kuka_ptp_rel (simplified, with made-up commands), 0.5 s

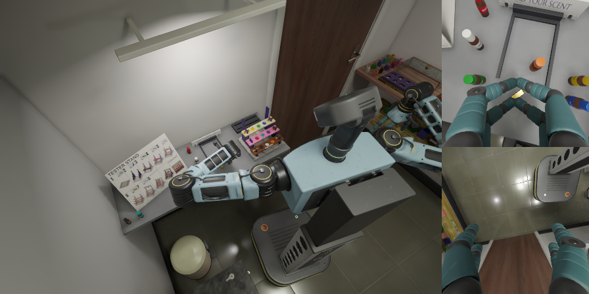R joints 107 133 -83 139 -83 112 97, 193 -452 215, 0 0 -100, 2 100 0, 112, tips 19 -66 131, 19 66 131, -19 66 131, -19 -66 131. L joints 82 82 -108 136 -138 72 -1, 398 314 51, 40 18 -90, 39 -92 -1, 0, tips 18 7 127, 19 -4 125, -19 -6 126, -19 5 126. Torso joints 661. Base. Camera -241 421 1061, 58 -11 -81, -29 -95 -8

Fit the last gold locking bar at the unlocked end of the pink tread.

L: PTP_REL {A1 1.95, A2 1.93, A3 4.41, A4 -7.52, A5 28.00, A6 2.56, A7 -53.62}
L: GRIP(16.4)
L: SET_thumb({thumb_x 0.0, thumb_y 11.6, thumb_z 5.9})
L: SET_index({index_x 0.0, index_y -18.3, index_z 9.4})
L: SET_middle({middle_x 0.0, middle_y -17.2, middle_z 8.8})
L: SET_ring({ring_x 0.0, ring_y 18.8, ring_z 9.9})
